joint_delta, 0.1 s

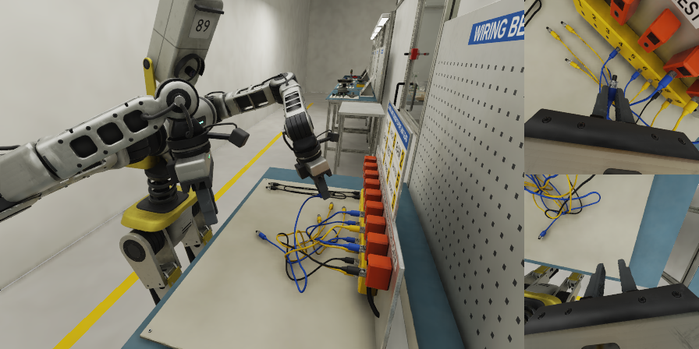R joints 100 88 -71 125 104 -102 14, 327 -348 262, 18 7 -98, 42 -91 1, 24. L joints 109 0 -109 80 -90 83 -72, 502 -18 176, 35 20 -92, 50 -86 0, 14. Torso joints 443. Base. Camera 553 -764 530, -27 88 -38, 95 30 0

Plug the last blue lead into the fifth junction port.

L454547470533416385347487
